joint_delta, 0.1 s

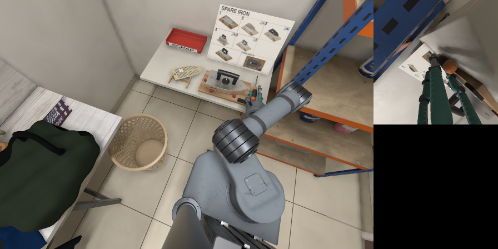R joints -44 77 89 114 106 117 -142, 652 0 44, 97 5 -24, -24 0 -97, 52. Torso joints 848. Base. Camera -5 190 808, 37 14 -92, 36 -93 0

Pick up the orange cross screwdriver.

R519499505488482482505500
